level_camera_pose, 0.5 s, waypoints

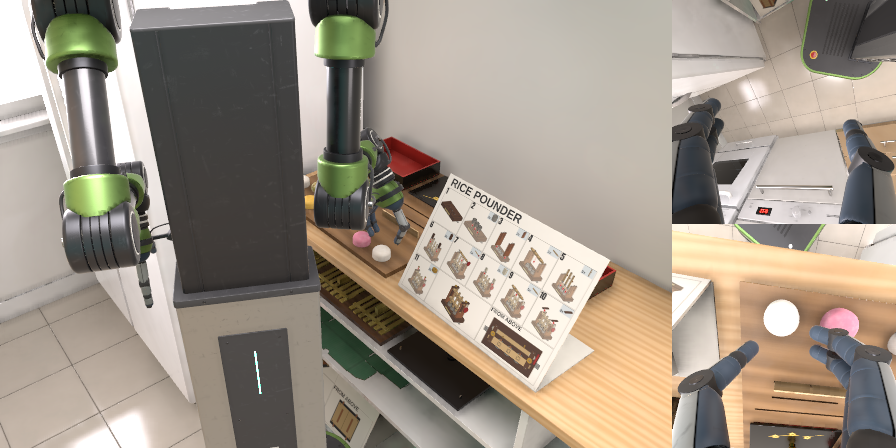R 107 911 1308, 0 100 -1, -77 0 63, 55, tips 0 -36 145, 12 35 147, -12 35 147. L -437 864 1100, -5 97 24, 20 25 -95, 126, tips 0 75 145, 12 -74 147, -12 -74 147. Base. Camera 987, -1 56 83, 100 2 0
R527728577500600499423500563055t500500500i500500500m500500500 L391716525495597524520525405126t500500500i500500500m500500500 B500500500

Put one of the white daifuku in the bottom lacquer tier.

R524729574499600499422500562055t500499500
